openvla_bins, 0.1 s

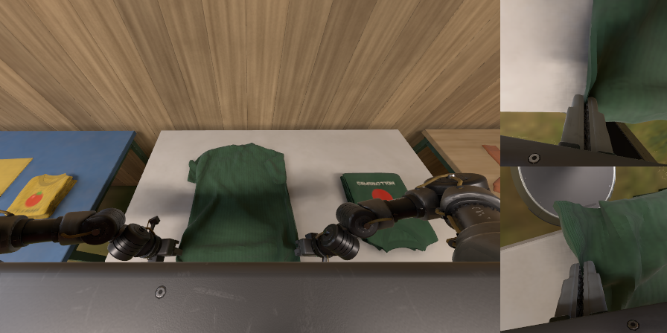R 184 324 628, -31 55 78, -95 -17 -26, 3. L -272 324 628, 30 55 78, 95 -17 -25, 3. Base. Head 0 55. Camera 750, 0 -57 -82

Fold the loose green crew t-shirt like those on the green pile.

129 129 129 128 127 129 0 128 129 129 128 130 127 9 128 128 128 128 128
